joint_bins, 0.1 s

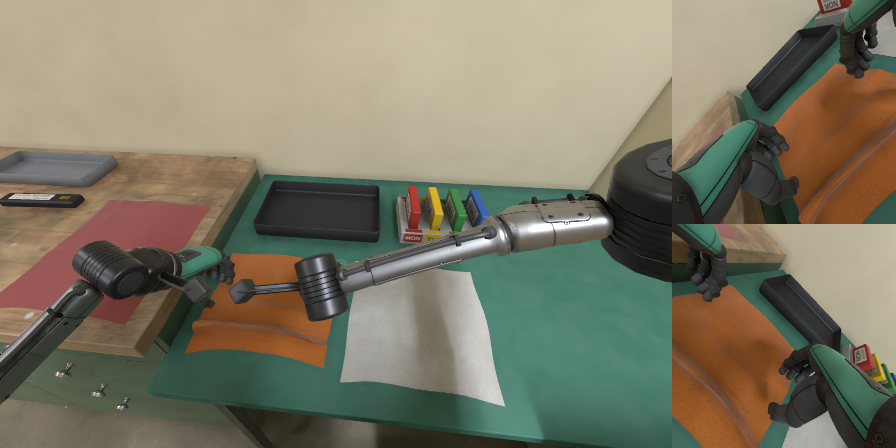R joints 96 13 -113 111 43 -73 102, 408 76 890, 1 -1 -100, 99 17 1, 44, tips 15 17 125, 21 75 126, 4 75 125, -13 77 122, -27 77 109. L joints -10 46 4 131 37 -70 15, 410 275 890, 2 1 -100, -98 20 -2, 41, tips 15 -19 124, 21 -75 125, 4 -75 125, -13 -74 122, -27 -76 110. Torso joints 291. Base. Head 6 38. Camera 120 9 1353, 74 8 -67, 10 -100 -1

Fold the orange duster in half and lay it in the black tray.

128 128 128 128 128 128 128 109 128 126 128 128 127 128 128 127 128 128 126 127 128 128 128 128 128 128 128 128 128 128 96 128 128 128 128 128 128 128 128 128 128 128 128 128 128 128 128 128 128 128 128 128
